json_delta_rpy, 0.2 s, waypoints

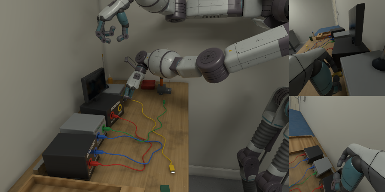R 803 -26 411, -1 0 -100, 97 24 -1, 11, tips 24 36 134, 26 80 135, 9 54 92. L 767 -236 49, 39 -1 -92, -18 -98 -7, 3, tips 24 -41 133, 27 -72 136, 9 -56 78. Base. Camera 798 870 594, -11 -90 -43, -99 14 -3

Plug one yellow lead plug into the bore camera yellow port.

{"right": {"position": {"x": 0.1, "y": -0.1, "z": 0.1}, "thumb": {"thumb_x": -0.1, "thumb_y": 0.3, "thumb_z": -0.1}, "index": {"index_x": -0.3, "index_y": 0.5, "index_z": 0.5}, "middle": {"middle_x": 0.0, "middle_y": 0.2, "middle_z": -0.3}}, "left": {"position": {"x": 9.6, "y": -3.7, "z": -1.0}, "grip": 0.00, "thumb": {"thumb_x": 4.9, "thumb_y": -24.1, "thumb_z": -13.1}, "index": {"index_x": 4.5, "index_y": 23.9, "index_z": -16.9}, "middle": {"middle_x": 0.0, "middle_y": 0.0, "middle_z": -0.1}}}
